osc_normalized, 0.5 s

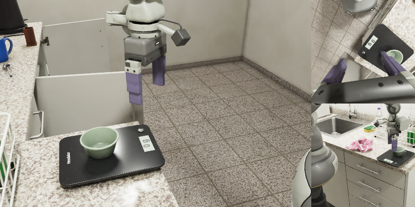R 496 -34 140, 0 0 -100, 0 100 0, 94. Camera 197 478 428, 42 -77 -48, -88 -47 -2

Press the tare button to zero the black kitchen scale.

done
